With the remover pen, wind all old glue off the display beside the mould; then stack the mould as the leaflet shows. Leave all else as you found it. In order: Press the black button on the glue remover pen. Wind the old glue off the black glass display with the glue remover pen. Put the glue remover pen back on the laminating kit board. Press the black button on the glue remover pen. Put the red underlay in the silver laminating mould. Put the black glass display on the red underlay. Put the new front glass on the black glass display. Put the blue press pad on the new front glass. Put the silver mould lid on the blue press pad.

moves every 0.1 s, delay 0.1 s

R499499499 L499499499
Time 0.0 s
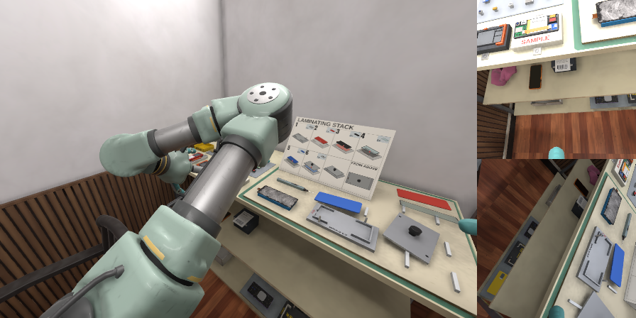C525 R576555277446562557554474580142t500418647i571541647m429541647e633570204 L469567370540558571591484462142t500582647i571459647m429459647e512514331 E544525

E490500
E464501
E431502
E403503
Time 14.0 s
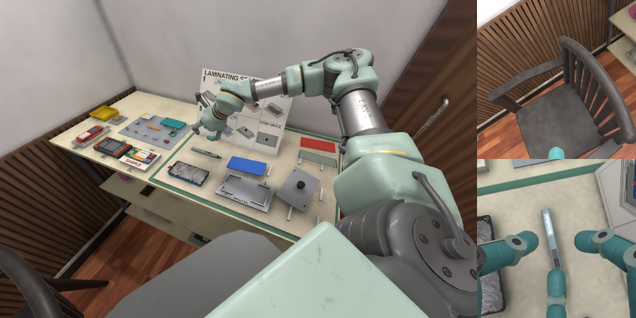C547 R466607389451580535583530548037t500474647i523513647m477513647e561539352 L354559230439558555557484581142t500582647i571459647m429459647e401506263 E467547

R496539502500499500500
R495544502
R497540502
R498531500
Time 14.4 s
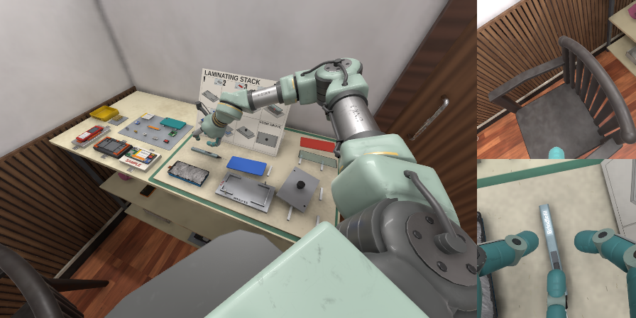C547 R465620390451580534582530548037t500474647i523513647m477513647e558548354 L354559230439558555557484581142t500582647i571459647m429459647e401506263 E467547

R499522499
R499516499
R500514499
R500511499
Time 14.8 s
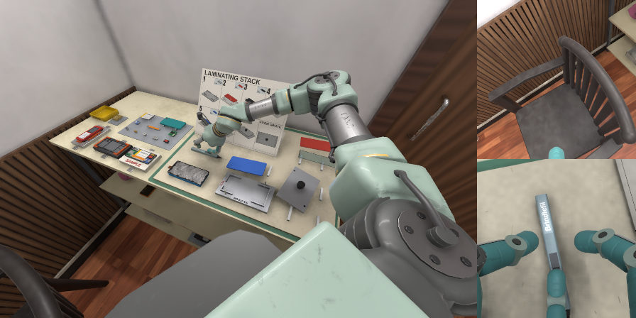C547 R464628390451580534582530548037t500474647i523513647m477513647e556552354 L354559230439558555557484581142t500582647i571459647m429459647e401506263 E467547

R501508498
R501501499
R500490499500499499500
R500479500500498498500e496482501 Le501504504
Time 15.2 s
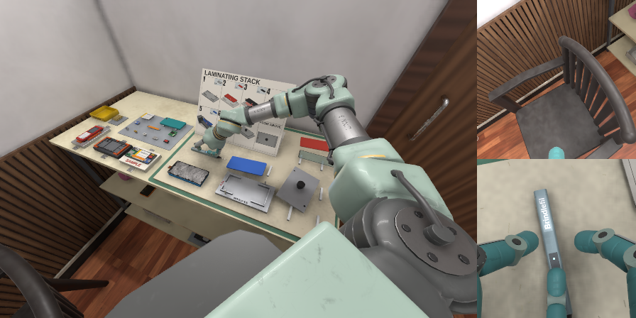C547 R464630390450580534582530548035t500474647i523513647m480512645e556553354 L354559230439558555557484581142t500582647i571459647m429459647e401506263 E467547

R498477501498491492500m496503502e486471501
R497482502497484485500m499501500e472470502
R495491503495478480500
R493498503494475477500
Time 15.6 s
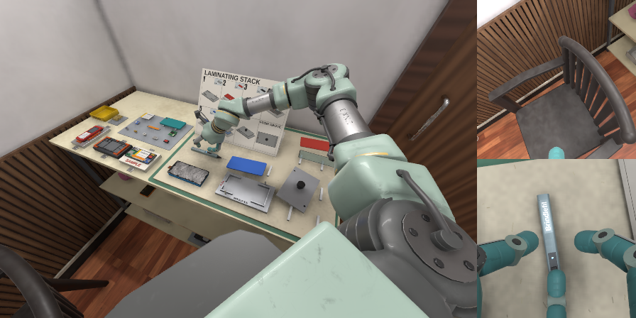C547 R464624390456585527579523557037t500474647i523513647m477514647e550544354 L354559230439558555557484581142t500582647i571459647m429459647e401505263 E467547

R492503502494474477500
R492506501494474477500
R493506501494474477500
R493506501494474477500
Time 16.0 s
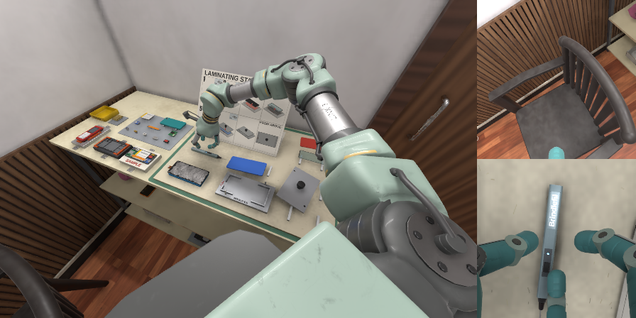C547 R462626391475596511564508576037t500474647i523513647m477513646e533543354 L354559230439558555557484581142t500582647i571459647m429459647e401506263 E467547

R493505501494476479500
R494504500495479481500
R496502499497486488500
R499500499
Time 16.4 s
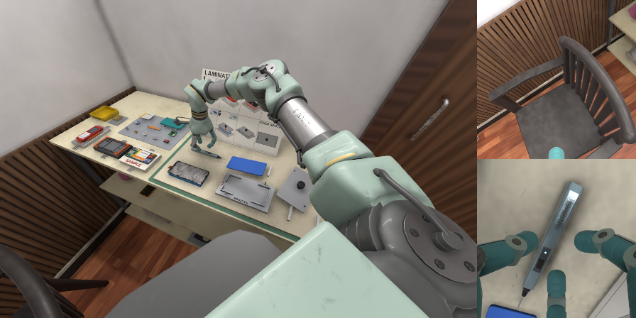C547 R461629392497600501543501590037t500474647i523513647m477513646e515547350 L354559230439558555557484581142t500582647i571459647m429459647e402505263 E467547

R501499499500497498500
hold
hold
hold
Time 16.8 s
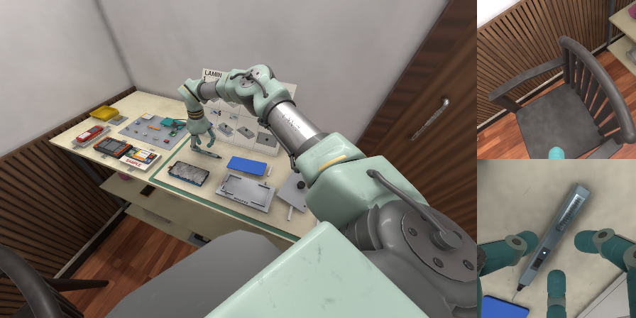C547 R460629392500600500539500592037t500474647i523513647m477513646e513547349 L354559230439558555557484581142t500582647i571459647m429459647e401505262 E467547

hold
hold
hold
hold
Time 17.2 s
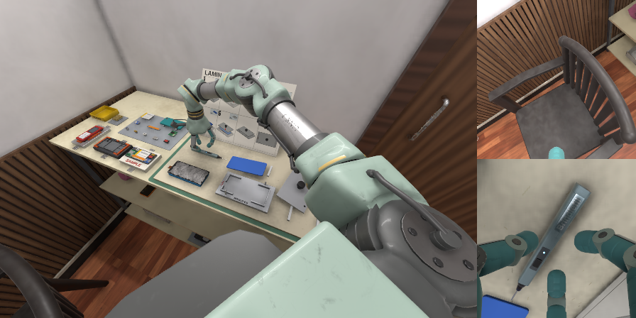C547 R460629392500600500539500592037t500474647i523513647m477513646e513547349 L354559230439558555557484581142t500582647i571459647m429459647e402505262 E467547

hold
hold
hold
hold
